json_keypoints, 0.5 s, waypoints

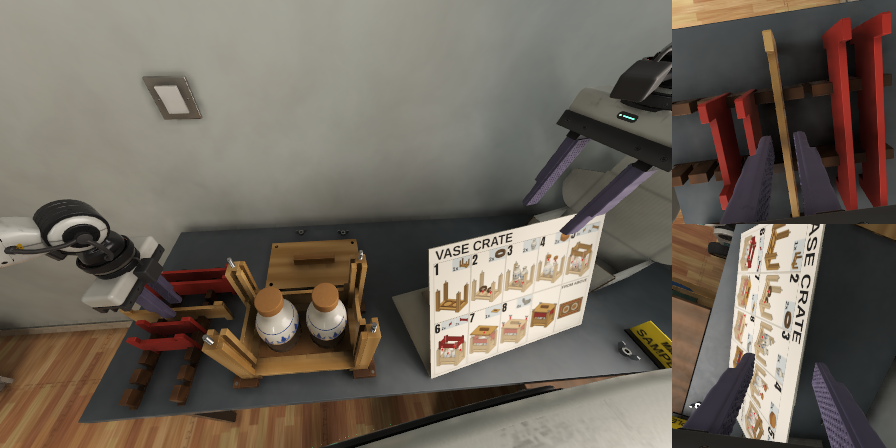R 340 -420 328, 0 0 -100, 100 6 0, 60. L 438 298 91, 0 0 -100, 99 -13 0, 22. Base. Head -12 46. Camera 148 -17 579, 68 -15 -72, -21 -98 0
{"right": {"points": [340.3, -420.1, 447.6, 300.2, -422.4, 327.6, 380.5, -417.5, 327.6]}, "left": {"points": [438.8, 298.0, 210.8, 459.0, 294.8, 90.7, 417.5, 300.4, 90.9]}, "base": [0.0, 0.0, 0.000], "head": [-0.211, 0.803]}

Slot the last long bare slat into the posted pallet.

{"right": {"points": [340.4, -420.3, 447.5, 300.2, -422.5, 327.6, 380.5, -417.7, 327.5]}, "left": {"points": [437.8, 296.9, 190.0, 459.0, 294.5, 70.1, 417.5, 300.1, 70.0]}}
